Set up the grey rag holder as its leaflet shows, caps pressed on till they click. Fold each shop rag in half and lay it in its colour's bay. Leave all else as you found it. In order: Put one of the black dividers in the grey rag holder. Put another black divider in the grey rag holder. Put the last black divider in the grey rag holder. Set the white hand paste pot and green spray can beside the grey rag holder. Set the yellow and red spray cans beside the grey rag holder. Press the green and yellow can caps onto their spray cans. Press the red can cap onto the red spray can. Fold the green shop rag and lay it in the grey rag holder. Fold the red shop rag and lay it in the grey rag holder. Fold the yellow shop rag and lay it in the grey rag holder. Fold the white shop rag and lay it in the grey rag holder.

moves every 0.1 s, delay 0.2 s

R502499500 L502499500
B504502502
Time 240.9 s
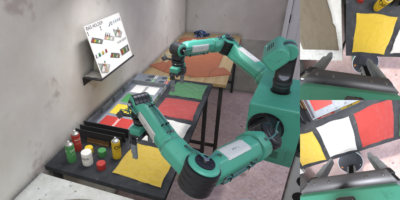C528 R535666593501600500548499588110e612622644 L489676472499600501549500587110e533636390

B513507508
B526513515
B538519521
L496502500 B546524525
B549526527
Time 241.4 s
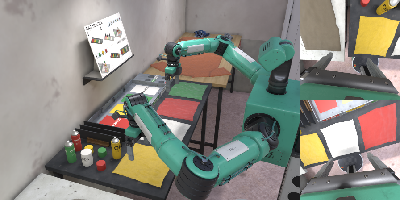C528 R525665590500600500545500589110e602622644 L483676467499600500546500589110e529635388

B548525527
R504497499 B543523525
B535519521
B525513514
B512506507
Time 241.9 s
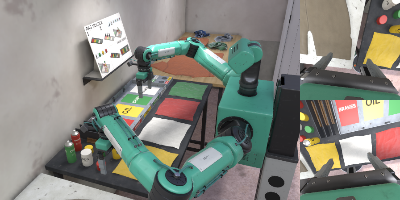C528 R488666577501600500537499593110e561622639 L458677451500600501538500593110e513636377

hold
hold
hold
hold
hold
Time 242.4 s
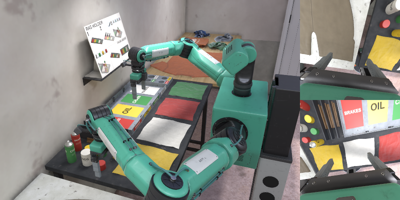C528 R483665575500600500535500594110e550622637 L455676448499600500536500593110e509636373

hold
hold
R497502501501500502460
R489508501502500504460
R477515501503500507460 L500500500
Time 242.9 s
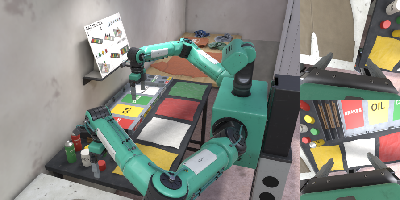C528 R481666575500600501535499594110e550622636 L454676448499600500536500593110e509636373

R468520501504500510460
R462525502504500512460
R458527502505500514500
R456528502506500515500
R456528502506500515500e483512487
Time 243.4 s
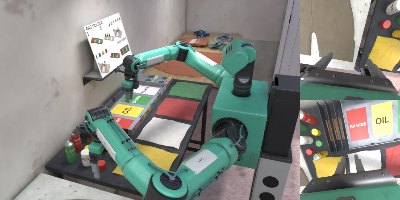C528 R465676574484599506535499594029e545626633 L454677448499600500536500593110e509636373

R457527502505500515500
R458527502505500514500
R463529503505500512500
R469531503504500510500
R479532503502500506500
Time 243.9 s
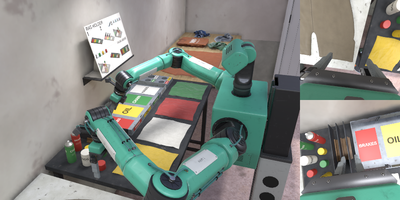C528 R442692574460590515535500594029e536633626 L454676448499600500536500593110e509636373

R488531504501500503500
R494524503
R497516502
R499507502
R501502501
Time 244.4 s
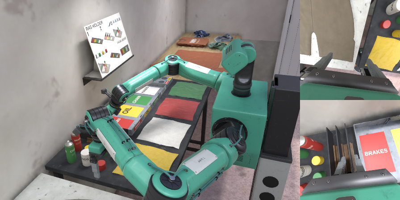C528 R432707575453587518535500594029e531643622 L454676448499600500536500593110e509636373

hold
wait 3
R503498501
hold
hold
hold
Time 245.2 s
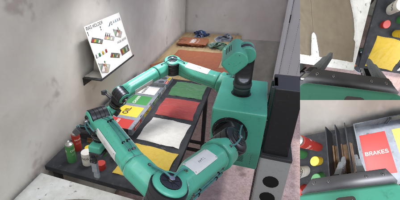C528 R432708576453587518535500594029e531644622 L454677448499600500536500593110e509636373

R501503500
R501508500
R501513499
R500516499
R500517500
R501517500
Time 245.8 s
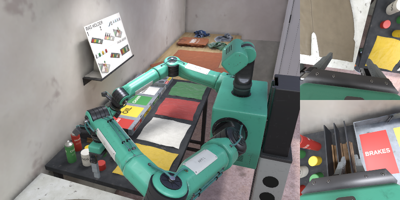C528 R432712575453587518535500594029e530645622 L454676448499600500536500593110e509636373

R501514500
R501510501
R502505501
hold
hold
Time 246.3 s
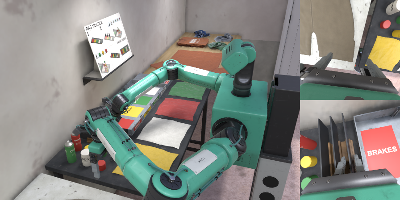C528 R432720575453587518535500594029e529650621 L454676448499600500536500593110e509636373

R501499500
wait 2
R501499501500500500492
hold
R502499500500500500492
R502499500500500500492
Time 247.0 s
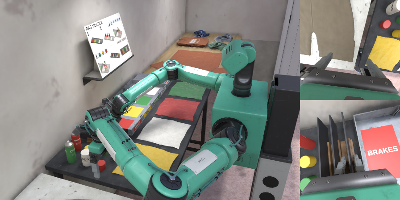C528 R432721575453587518535500594024e529650621 L454676448499600500536500593110e509636373

R501499500500500500493
R501499501500500500495
R501499500500500500497
R501499500500500500497
hold
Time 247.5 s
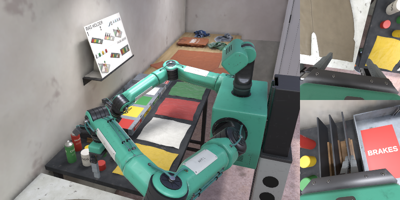C528 R432721575453587518535499594005e529650621 L454676448499600500536500593110e509636373

R502499501
hold
hold
hold
R501493500
R501486500
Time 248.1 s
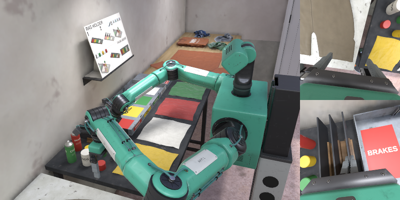C528 R432721575454587518535499594005e529650621 L454676448499600500536500593110e509636373

R501477500
R502473502
R505472511
R510476522
R516485536
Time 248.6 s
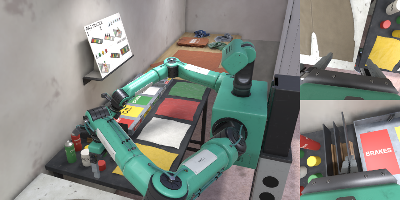C528 R432711576454587518535499594005e530646622 L454677448499600501536500593110e509636373

R520494545
R521499550e529498530
R521499549
R521498549
R521499549
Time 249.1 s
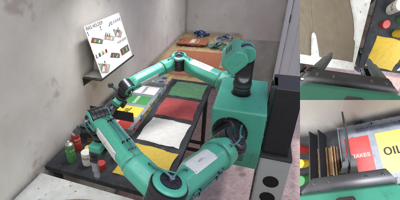C528 R440707598454587518535500594005e542642636 L454676448499600500536500593110e509636373

R521499549
R521499550
R521499550
R521499549
R521498548e527502514
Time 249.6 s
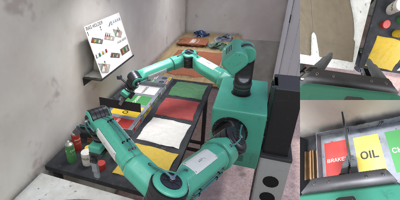C528 R450706624454587518535500594005e558644650 L454676448499600501536500593110e509636373

R522498549e528502513
R521498549e525504511
R521499550e525505510
R521498549e524506509
R521498549e521505507
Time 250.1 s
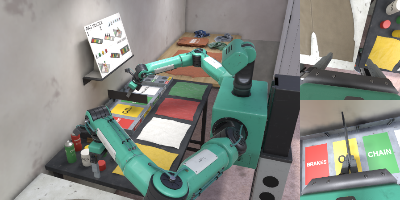C528 R459706651454587517535500594005e575646659 L454676448499600500536500593110e509636373

R522499548501500500500e519506506
R521499548e517506505
R520499546e512506504
R518500543e510503502
R516502537
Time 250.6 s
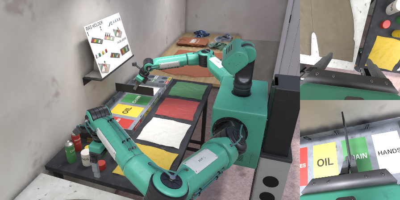C528 R469706678454587518535499594005e587648663 L454676448499600500536500593110e509636373

R513502530
R512503524
R511504521
R508503516
R506502512
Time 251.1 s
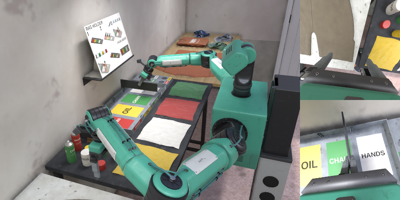C528 R476708696454587518535499594005e592651665 L454676448499600500536500593110e509636373

R503500507
hold
hold
hold
hold
hold
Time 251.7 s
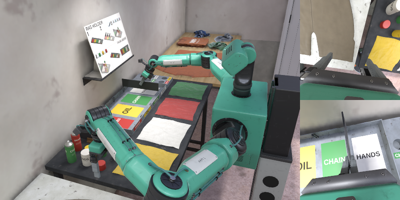C528 R477710701454587518535499594005e592652665 L454676448499600500536500593110e509636373

R500498498
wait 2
R501499499
hold
R502499499
R503501499
R504503498499499500500
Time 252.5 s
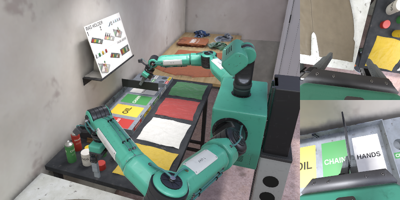C528 R477710700454587518535499594005e592652665 L454676448499600500536500593110e509636373

R504505498
R503506499
R502506499
R502506499
R502506499
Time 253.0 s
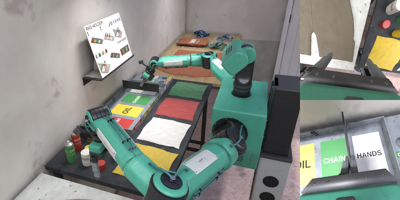C528 R478712700454587517534500594005e593653665 L454676448499600500536500593110e509636373

R501505500
R501503500
R501500499
hold
hold
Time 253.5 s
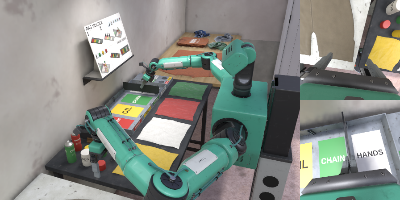C528 R478716700454587517534500594005e593654665 L454676448499600500536500593110e509636373

R500501499
R500504499
R501506499
R501507500
R501507500500500501500
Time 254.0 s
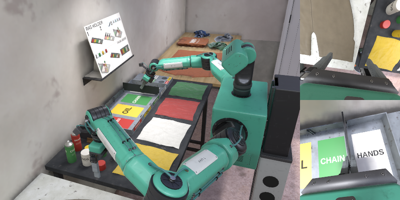C528 R478717700454587517534500594005e593655665 L454676448499600500536500593110e509636373

R500507499
R501506499
R501505499
hold
hold
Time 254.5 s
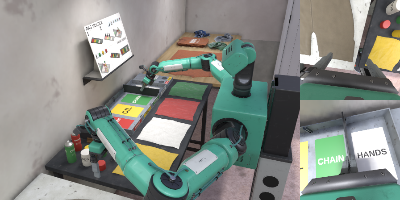C528 R478721700453587517534500594005e593656665 L454676448499600500536500593110e509636373

R501503500
R500504500
R500506500
R500507500
hold
hold
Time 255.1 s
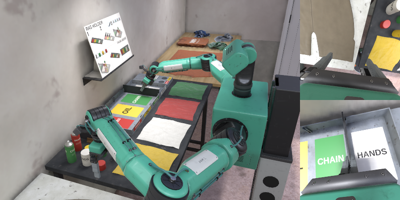C528 R478721700453587517534500594005e592657665 L454676448499600501536500593110e509636373

R500506500500500500524
R500505500
R500503500
R501496500
R502493499
R502493499
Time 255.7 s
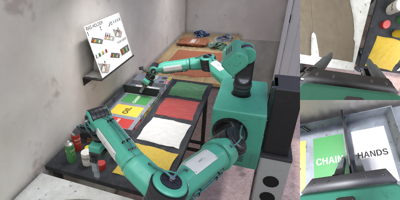C528 R478723700454587517534500594029e592657665 L454677448499600500536500593110e509636373

R501493499
R501492499
R502484499
R503477499e501491500
R503472499e501489500
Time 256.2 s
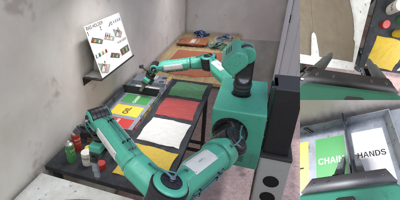C528 R478720700453587517534500594029e593656665 L454676448499600500536500593110e509636373

R503472498e500490500
R502478499e499494500
R501485499e500496499
R501492499 L501499500
hold
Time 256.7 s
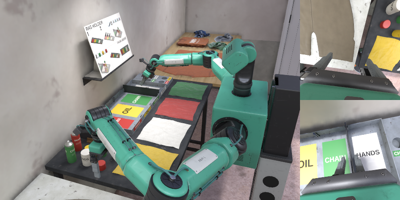C528 R479707700453587517534500594029e595651666 L454676448499600500536500593110e509635373

hold
hold
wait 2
R498499494
R495499487
R491499476
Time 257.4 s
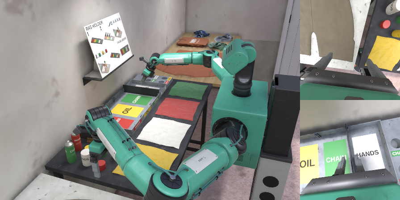C528 R479706699453587517534500594029e595651665 L454676448499600500536500593110e509636373

R487499466
R483499458500500499500
R481499454
R480499452499500499500e478493495
R480499452e476493494
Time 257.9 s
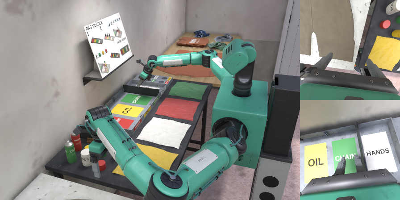C528 R474706685454587517534500594029e592650665 L454676448499600500536500593110e509636373

R480499452500500499500e475494493
R480500452e474496492
R480500452e470495490
R481500452499500499500
R481499452
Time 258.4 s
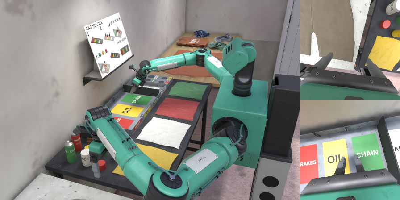C528 R464706659455588517535499594029e580646661 L454676448499600500536500593110e509635373

R480498452
R480499452500500499500
R480500453
R481500452499500499500e467495480
R481500452
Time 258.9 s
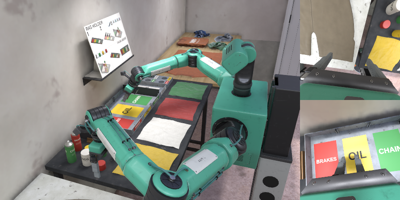C528 R453706633457589517535499594029e565644654 L454676448499600500536500593110e509636373

R480499452
R480499453499500499500
R481499453
R481499453
R481499453500500499500
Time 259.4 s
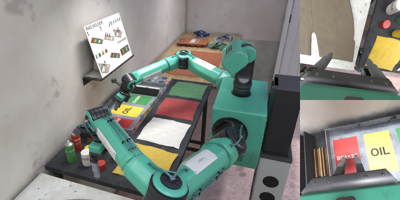C528 R443706607459590516535499594029e548642641 L454676448499600500536500593110e509636373

R481499453
R481500452
R481500454499499500500
R483501459
R487504466500500499500
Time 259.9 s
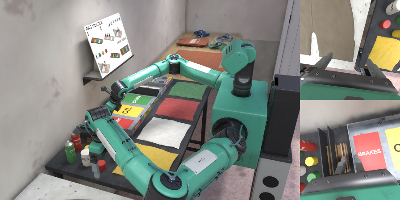C528 R433707580460590516535499594029e532643623 L454676448499600500536500593110e509636373

R493508480
R498510494
R501507502
hold
R502499500
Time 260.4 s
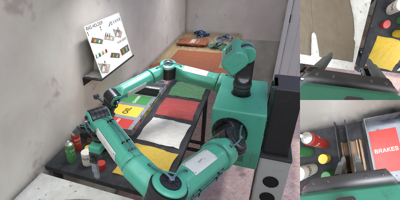C528 R427710565461591516535498594029e524646610 L454677448499600501536500593110e509636373

Re500497498
hold
hold
hold
hold
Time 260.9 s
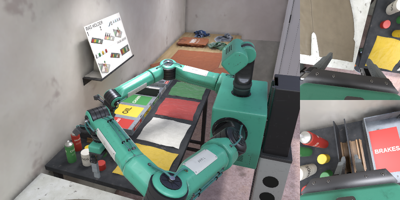C528 R427711565461591516535499594029e524645610 L454676448499600501536500593110e509635373

R502499502
hold
hold
hold
R501504501
R501510501
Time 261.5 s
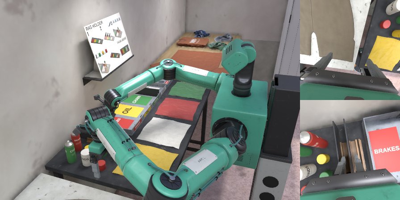C528 R428711566461591516535499594029e524645611 L454676448499600500536500593110e509636373

R501516500
R501519500499500501500
R502517500
R502512501
R502506501
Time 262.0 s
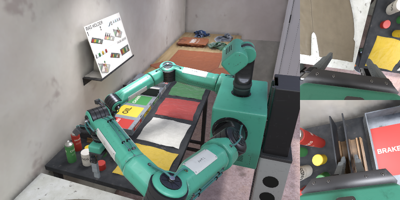C528 R427719566461591515535500594029e524648611 L454676448499600501536500593110e509636373

hold
R501499500
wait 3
R501499501500500500492
hold
R502499500500500500492
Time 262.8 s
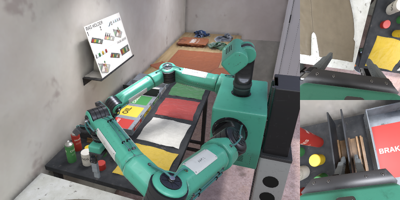C528 R428721566461591515535500594029e524650611 L454676448499600500536500593110e509636373

hold
R501498500500500500494
hold
R501499501500500500497
hold
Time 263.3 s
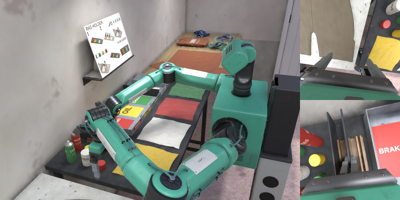C528 R428721566461591515535500594006e523650611 L454676448499600500536500593110e509636373

hold
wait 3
R501493500
R502486500
R502477500
R503473502
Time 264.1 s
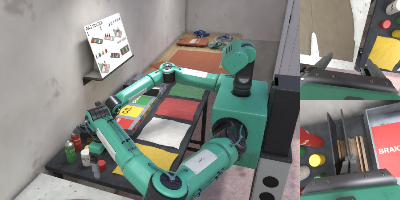C528 R428720566461591515535499594005e523650611 L454676448499600500536500593110e509636373

R505472511
R510477523
R516486536
R520494546
R522499549
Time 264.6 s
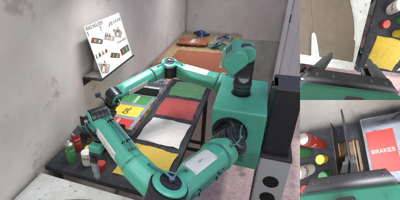C528 R429708570461591515535499594005e527643615 L454677448499600501536500593110e509636373

R522499550
R522499549
R521499549
R521499549
R522499549
